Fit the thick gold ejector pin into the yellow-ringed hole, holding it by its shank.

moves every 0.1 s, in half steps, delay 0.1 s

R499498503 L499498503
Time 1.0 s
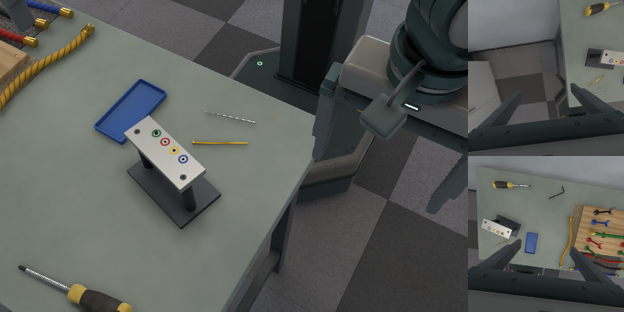C558 R415594371500600500414500551128e401556450 L537611314500600500414500551128e609579343

L489502513500506500500e493498499
L473510526500514500490e485490497
L450522546500524500500e480478497
L429532562500534500486e471462498
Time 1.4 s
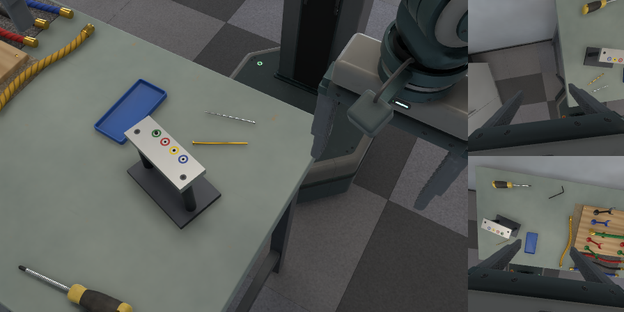C558 R415594370500600500414500551128e401556450 L532613318500600500419500558105e608578343

R500500504 L416542575500542500500e462452498
L410548580500546500486e450464496
L407550584501548502500e442486494
L405554585501550502486
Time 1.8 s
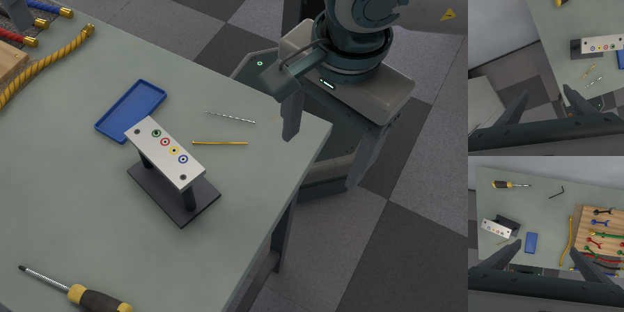C558 R415594371500600500414500551128e401556450 L520620329501600500433501574090e601572343

L405558585501550502500
L405560585500550500488
L407560584501548502500
L407562584501548502500
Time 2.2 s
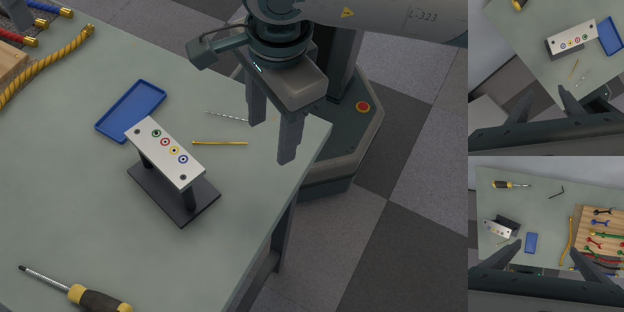C558 R415595371500600500414500551128e401556450 L503631343501600500458500591064e588576342

L408564581501548502500e408532503
L410568580500550500500
L413570578498550501500
L417572574499548503500
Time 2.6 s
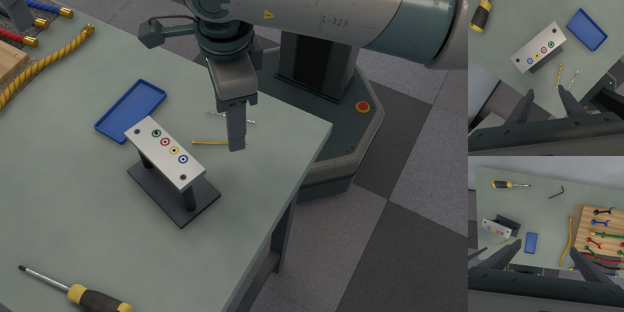C558 R414595371500600500414500551128e401556450 L490640354501600500481500598064e574581343

L430570564501540502500
L447564548501530502500
L467550532
L485534518
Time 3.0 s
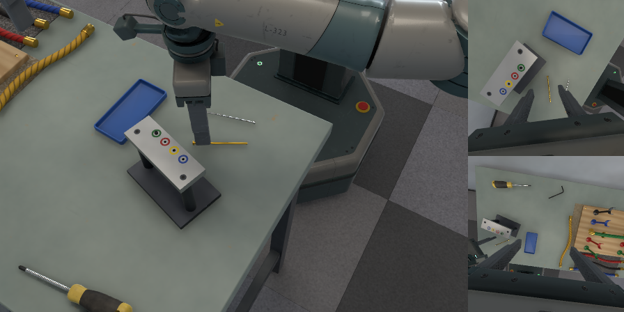C558 R414595371500600500414500551128e401556450 L480652363500600500500500600064e563587344

L495520507
hold
hold
L501500502
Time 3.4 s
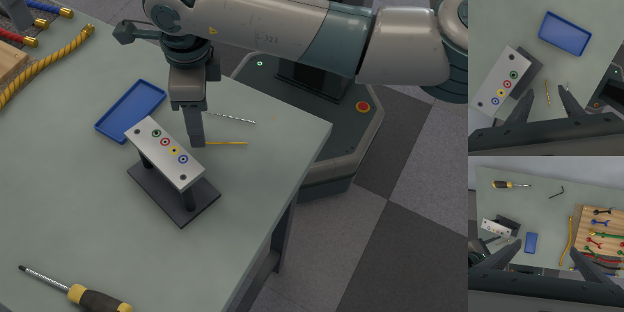C558 R414595371500600500414500551128e401556450 L480654363500600500501500600064e563589345

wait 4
L504496503
hold
L504496503
hold
hold
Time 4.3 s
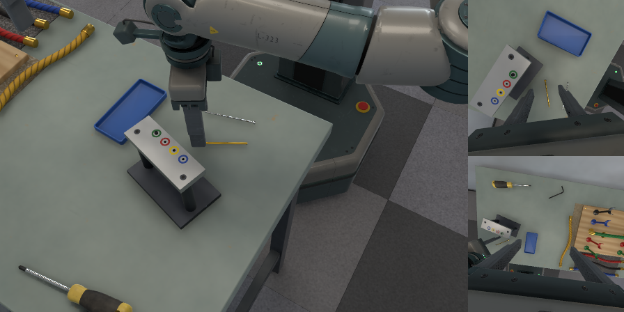C558 R414595371500600500414500551128e401556450 L480654363500600500501500600064e563589345

L503516501500502500468
L503536501500502500460
L503552501500502500460
L503556501500500500488
L501552502
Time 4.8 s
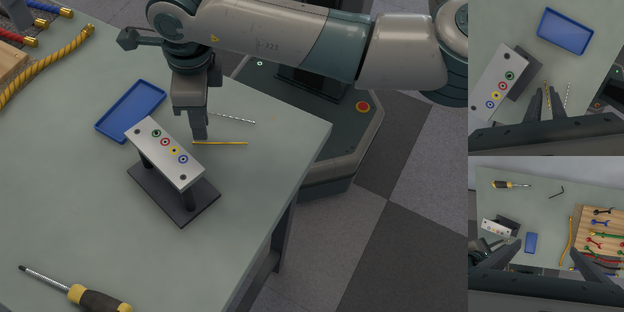C558 R414595371500600500414500551128e401556450 L480659363500600500501500600016e563593345

L501544502
L501532502
L501522502
hold
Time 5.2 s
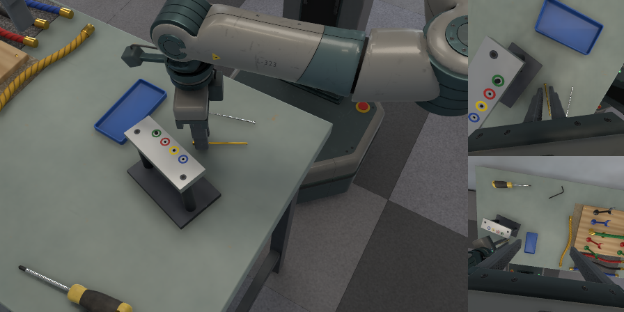C558 R414595371500600500414500551128e401556450 L480667363500600500501500600016e563597345

L503504501
hold
L503498501498500501484
hold
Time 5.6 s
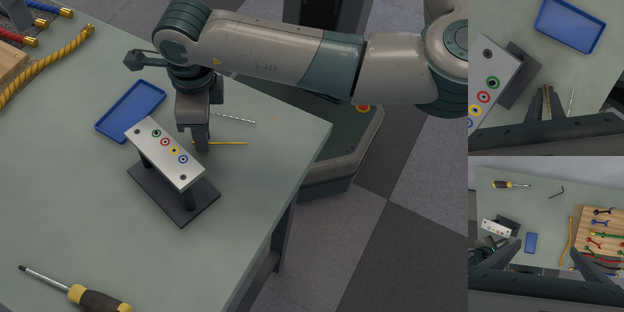C558 R414595371500600500414500551128e401556450 L480667363500600500501500600016e563597345

hold
hold
hold
L501488502
L501474502e493482499
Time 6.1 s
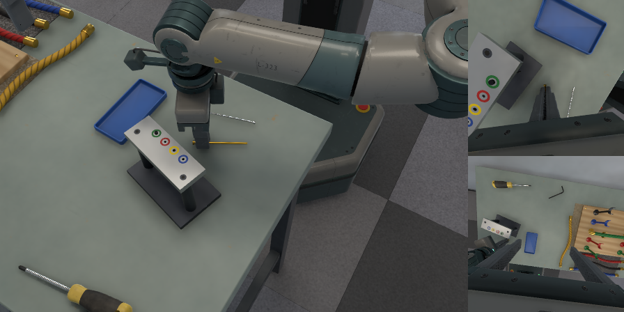C558 R414595371500600500414500551128e401556450 L480667363500600500501500600003e563597345

L501454502e496470497
L501444502
L501454502
hold
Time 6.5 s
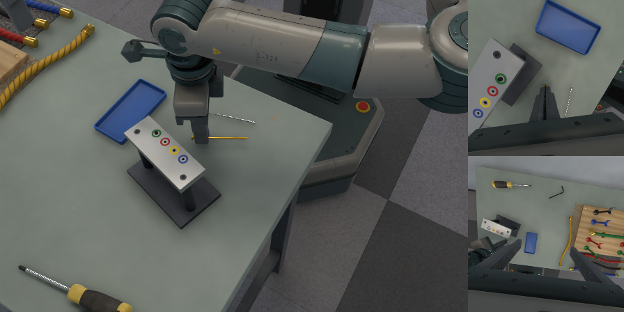C558 R414595371500600500414500551128e401556450 L480661363500600499501501600003e563592345

L503488501
hold
hold
hold
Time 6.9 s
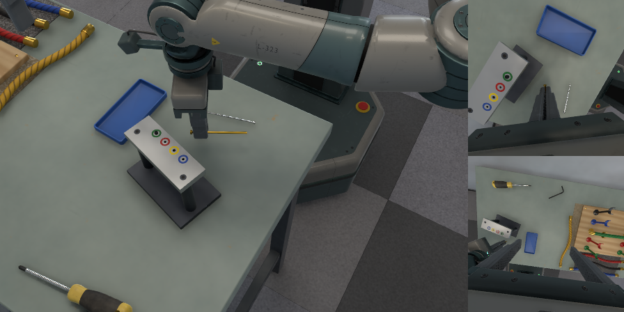C558 R414595371500600500414500551128e401556450 L480659363500600500501500600003e563591345

L500474500503504514500
L499450498505506529500
L499430494508508543500
L500422491509508550500
L496420489510510551500
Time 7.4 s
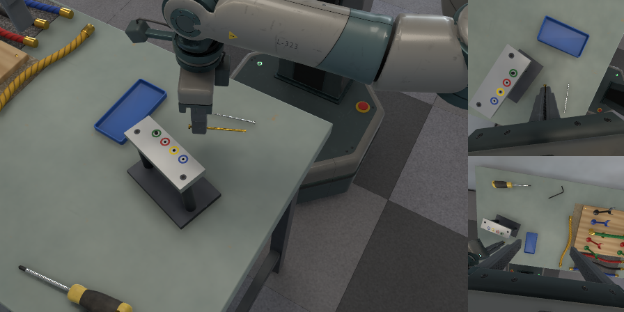C558 R414595371500600500414500551128e401556450 L479652363485599502504498600003e575591343

L494420485510510551500
L492420482510510551500
L493422479510510551500
L492424477510508551500
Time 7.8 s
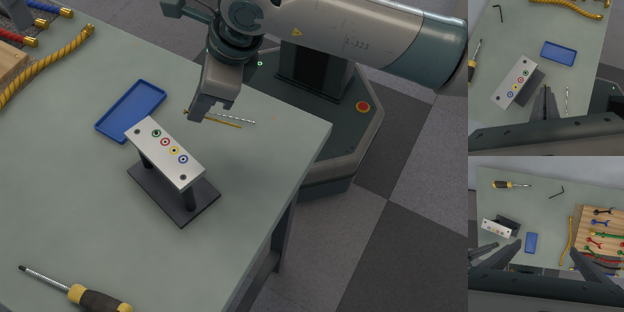C558 R414595371500600500414500551128e401556450 L478639360459591510511494599003e591594342

L491426475510508551500e581530510
L489430472509508552500
L488434470509510552500
L488440470509510552500
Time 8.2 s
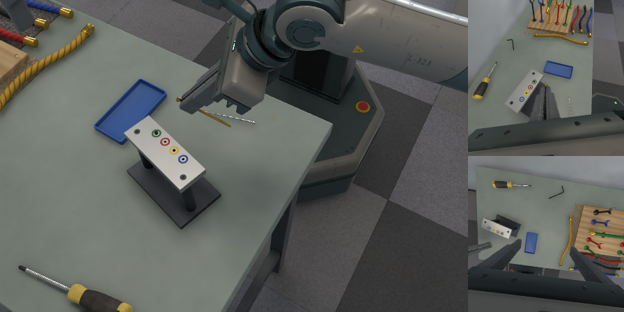C558 R415594371500600500414500551128e401556450 L476627355434573518518493598003e604599344

L488444470510510551500
L488450470510508551500
L488456470510508551500
L489464472509508552500
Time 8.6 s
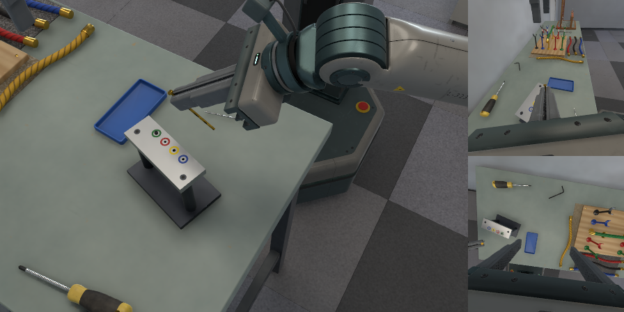C558 R415595371500600500414500551128e401556450 L475620351419554525525493597003e611608347

L489470472509508552500
L489478472509508552500
L488486475510508551500
L489496476510508551500
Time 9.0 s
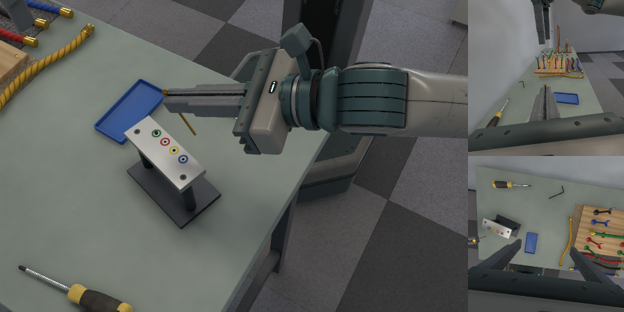C558 R415594371500600500414500551128e401556450 L473615346409525532532497595003e611622351

L491504480509508550500
L495512487507506537500
L497514495
L500512500e491524512
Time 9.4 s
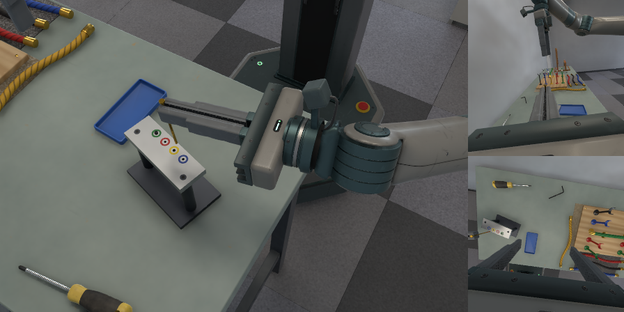C558 R415595371500600500414500551128e401556450 L471617343407503536536500593003e607638358

L501510502
hold
hold
hold
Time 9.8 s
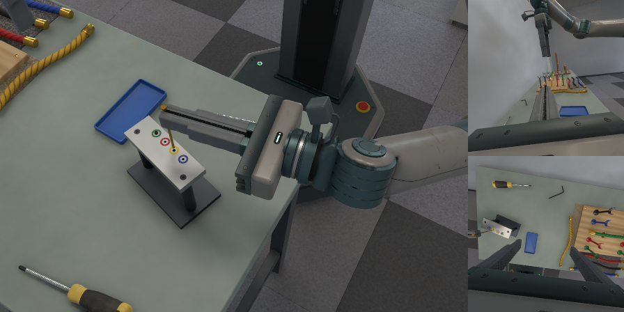C558 R415594371500600500414500551128e401556450 L472618343407502536536500593003e607638359

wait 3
L499498503
hold
hold
L497500504
L497502504
L499504503
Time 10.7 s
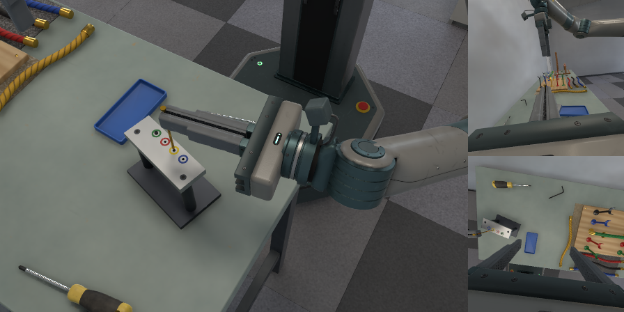C558 R415595371500600500414500551128e401556450 L471618343407502536536500593003e606639359

L499504503
L501504502
hold
L501502502
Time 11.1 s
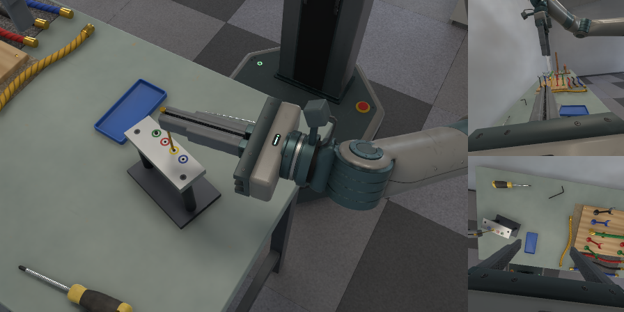C558 R415595371500600500414500551128e401556450 L471619343407502536536500593003e606639359

L501502502
L501504502
L501504502
L499504503
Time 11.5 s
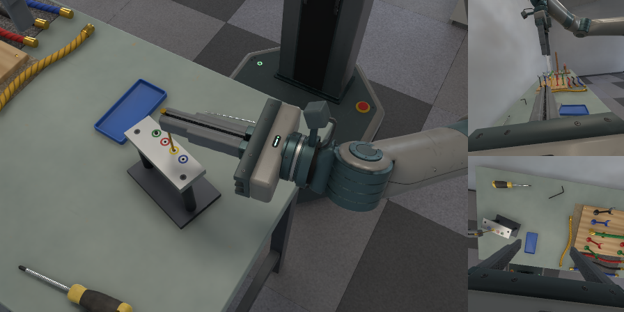C558 R415594371500600500414500551128e401556450 L471620343407502536536500593003e606640359

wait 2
L501500502
L501496502
L501494502
hold
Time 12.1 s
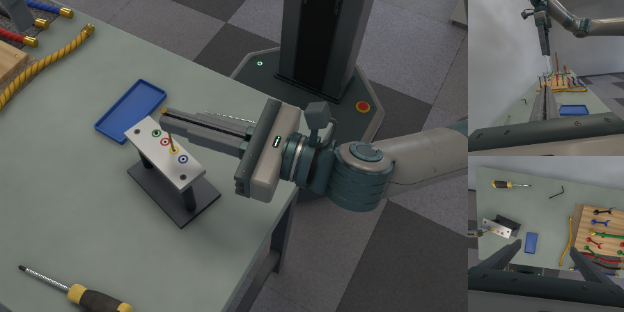C558 R414595371500600500414500551128e401557450 L471620343407502536536500593003e606640359

L502496503
hold
L502500503
L501502502
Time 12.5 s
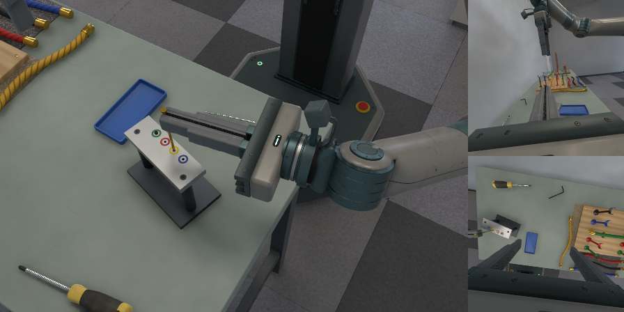C558 R415594371500600500414500551128e401556450 L471620343407502536536500593003e606639359

L501504502
L499504503
L499504503
hold
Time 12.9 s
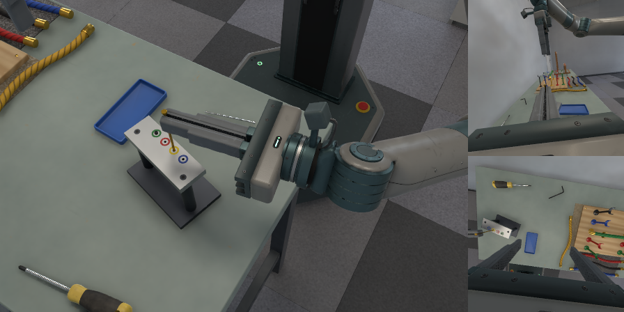C558 R415595371500600500414500551128e401556450 L471621343407502536536500593003e606640359

hold
hold
L501506502
L501516502
L501530502
